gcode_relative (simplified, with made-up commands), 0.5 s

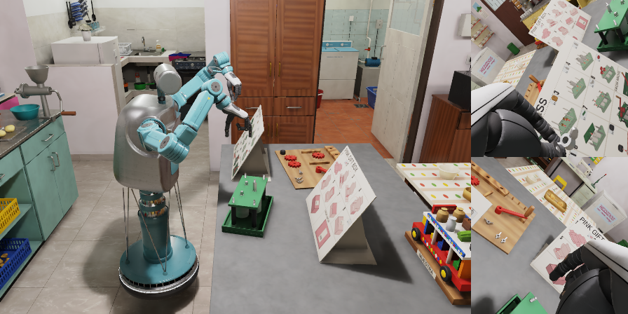R 488 -334 306, 0 0 -100, 100 0 0, 55, tips 15 -1 125, 15 94 125, 6 44 74. L 455 159 322, 0 -3 -100, -77 64 -2, 0, tips 15 -41 125, 16 -55 126, 6 -45 63. Base. Camera 517 -1792 854, -3 91 -41, 100 3 -1

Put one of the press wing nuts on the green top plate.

T1 G91 G1 X0.0 Y0.0 Z0.0 A0.0 B0.0 C0.0 S54.9
M100 (base) -4.4 -162.3 6.4
